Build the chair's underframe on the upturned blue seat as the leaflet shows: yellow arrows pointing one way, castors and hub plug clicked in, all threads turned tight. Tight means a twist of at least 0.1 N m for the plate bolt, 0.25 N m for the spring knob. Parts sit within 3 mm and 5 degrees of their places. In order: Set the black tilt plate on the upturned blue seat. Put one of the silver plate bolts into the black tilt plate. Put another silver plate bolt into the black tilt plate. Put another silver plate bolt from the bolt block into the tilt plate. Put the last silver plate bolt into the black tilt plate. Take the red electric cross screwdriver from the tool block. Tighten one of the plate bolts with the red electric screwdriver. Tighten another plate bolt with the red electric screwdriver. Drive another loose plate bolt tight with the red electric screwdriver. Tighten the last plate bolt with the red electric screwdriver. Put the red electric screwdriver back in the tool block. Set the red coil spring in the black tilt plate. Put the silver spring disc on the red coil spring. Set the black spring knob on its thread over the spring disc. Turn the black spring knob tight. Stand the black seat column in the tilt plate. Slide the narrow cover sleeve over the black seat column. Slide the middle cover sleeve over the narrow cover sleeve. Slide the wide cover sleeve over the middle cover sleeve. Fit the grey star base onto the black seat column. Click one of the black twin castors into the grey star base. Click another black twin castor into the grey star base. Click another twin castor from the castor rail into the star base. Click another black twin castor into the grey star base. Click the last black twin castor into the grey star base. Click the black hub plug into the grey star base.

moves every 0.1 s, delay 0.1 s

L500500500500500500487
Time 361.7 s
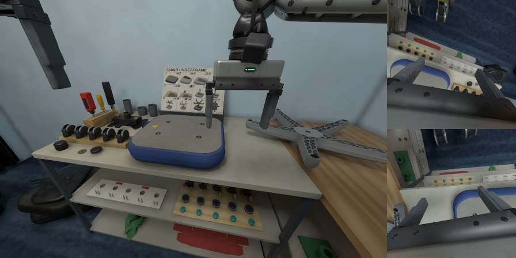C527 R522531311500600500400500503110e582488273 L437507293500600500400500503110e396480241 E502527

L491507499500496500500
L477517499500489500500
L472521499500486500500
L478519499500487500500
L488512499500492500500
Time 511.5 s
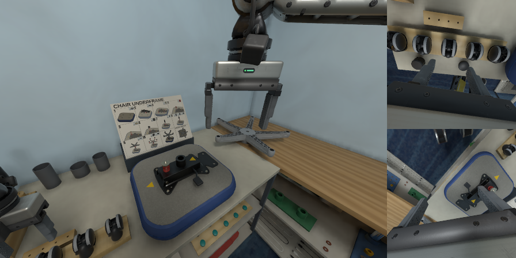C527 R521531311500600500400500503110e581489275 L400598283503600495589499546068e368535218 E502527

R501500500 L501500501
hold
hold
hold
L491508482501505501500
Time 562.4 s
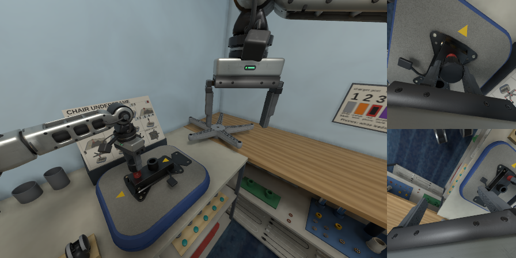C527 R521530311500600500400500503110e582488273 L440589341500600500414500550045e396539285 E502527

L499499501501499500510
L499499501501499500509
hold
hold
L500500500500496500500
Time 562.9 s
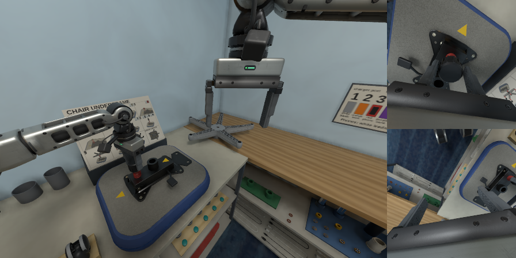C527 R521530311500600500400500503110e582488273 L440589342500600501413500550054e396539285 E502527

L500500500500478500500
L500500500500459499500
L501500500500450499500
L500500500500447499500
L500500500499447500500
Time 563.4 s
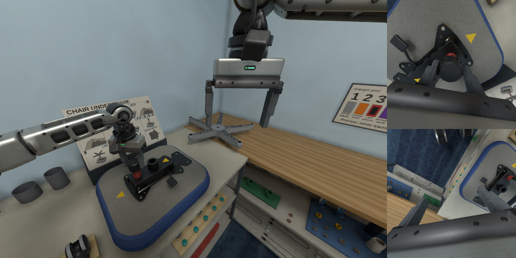C527 R521530311500600500400500503110e582488273 L440589342501600501401500512054e395540284 E502527

L500500500499447500500
L500500500500447499500
L500500500500447499500
L500500500500447500500
L500500500500447500500
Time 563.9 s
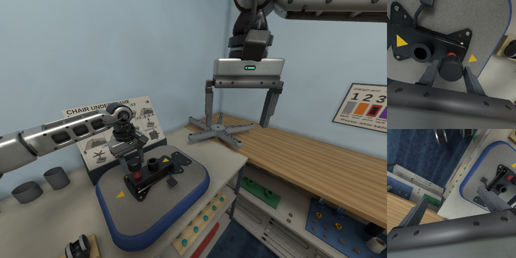C527 R521530311500600500400500503110e582488273 L440589342501600501443501418054e396541284 E502527

L500500500500447499500
L500500500500447499500e499499499
L500500500499447500500
L500500500499447500500
L500501500500447499500
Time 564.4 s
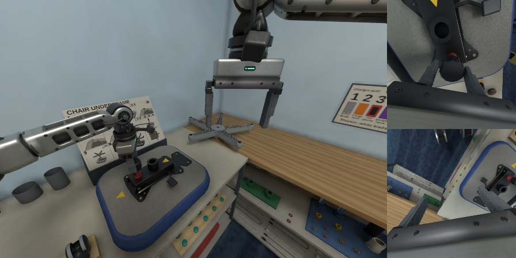C527 R521530311500600500400500503110e582488273 L440589342500600501527501404054e396541285 E502527

L500500500500447499500
L500500499500447500500
L500500500500447500500
L500500500500447500500
L500500500500447499500
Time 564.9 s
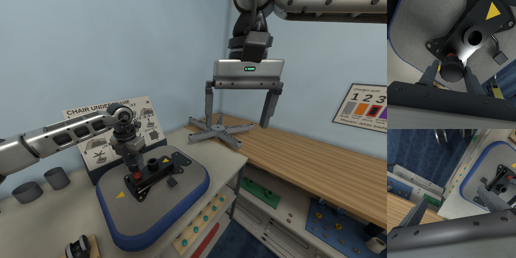C527 R521530311500600500400500503110e582488273 L440590342500600501595500469054e396543285 E502527

L500500500500448499500
L500500500500447500500e500499500
L500500500499447500500
L500500500499447499500
L500500500500447499500
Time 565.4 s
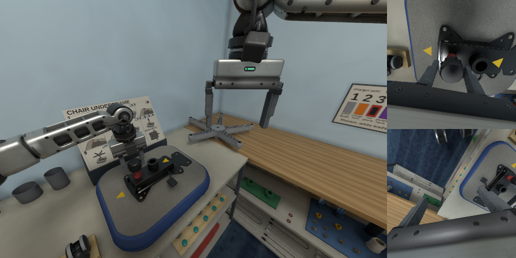C527 R521530311500600500400500503110e582488273 L440590342500600501573499569054e396543285 E502527

L500500500500447500500
L500500500500447500500
L500500500500447499500
L500500500500447499500
L500500500499451500500
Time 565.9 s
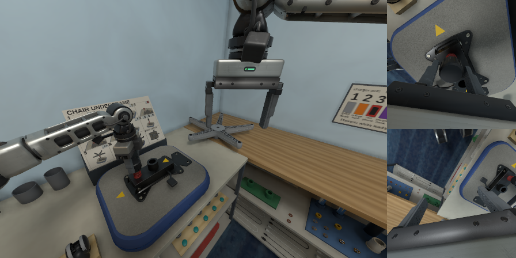C527 R521530311500600500400500503110e582488273 L440590342501600501483499599054e396545284 E502527

L500500500499469500500
Le499496500
L500500500500498500500
L500500500500500500496
hold
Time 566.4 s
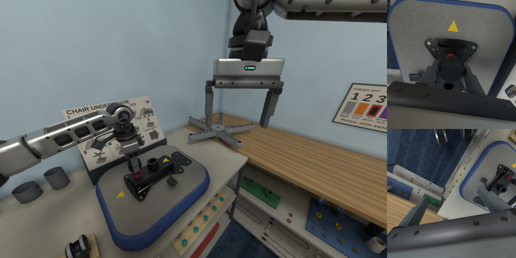C527 R521530311500600500400500503110e582488273 L440589342500600501440499580054e396544285 E502527

L500500500500500500496
hold
L500500501501500500496
hold
L500500501500500500496
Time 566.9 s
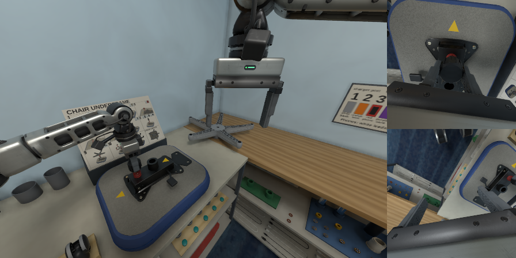C527 R521530311500600500400500503110e582488273 L440589342500600501440500580045e396544285 E502527

hold
hold
L500500501500522500500
L500500501500544500500
L500500501501553500500
L500500500501553501500
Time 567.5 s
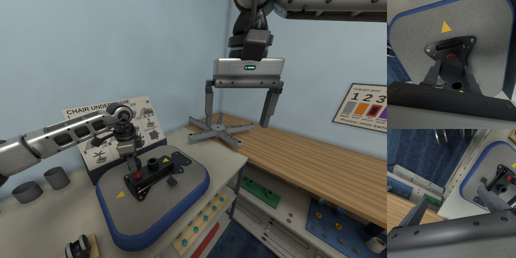C527 R521530311500600500400500503110e582488273 L440589342501600501476500597045e396544285 E502527

L500500500501553501500
L500500500501553501500
L500500500501553501500
L500499500501554500500
L500499499501554500500
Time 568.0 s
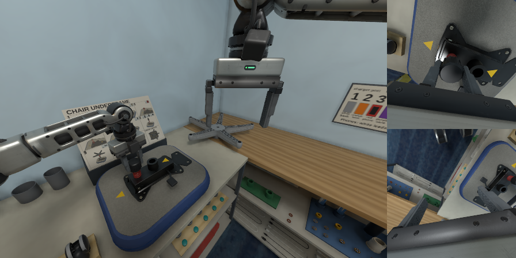C527 R521530311500600500400500503110e582488273 L440589342500600500560500580045e396543285 E502527

L500499499501553500500
L499499499501553500500
L499499499501553500500
L499499499501553500500
L499499499501553500500
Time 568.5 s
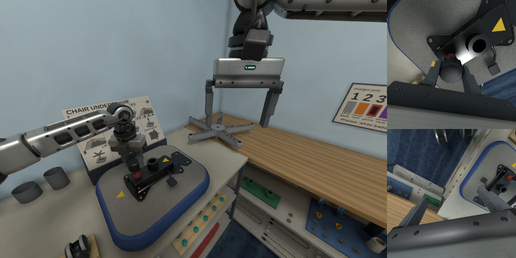C527 R521530311500600500400500503110e582488273 L440589342500600501599500485045e396542285 E502527

L498499499501553501500
L498499499501553501500
L498499499501553501500e499494500
L498499499501553501500
L498499499501553501500
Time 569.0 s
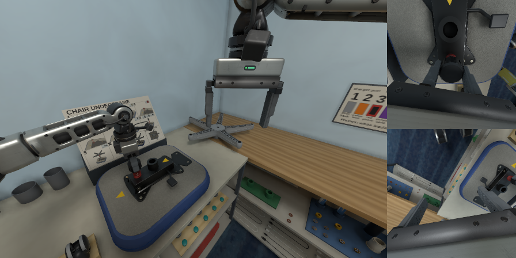C527 R521530311500600500400500503110e582489273 L441590342501600500542500409045e396542285 E502527

L497499500501553501500
L497499500502553501500
L497499500502553501500
L498499501502554501500
L500499500501552501500
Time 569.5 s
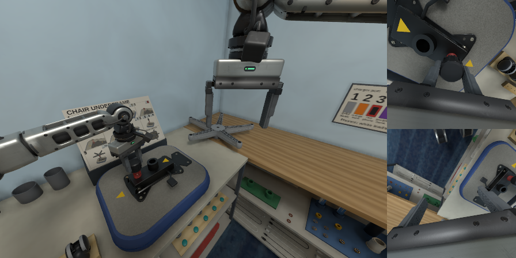C527 R521530311500600500400500503110e582488273 L440590342501600500458501409045e396541284 E502527

L501500499500483500500
L500500499500462499506
hold
hold
L499500500500498500506
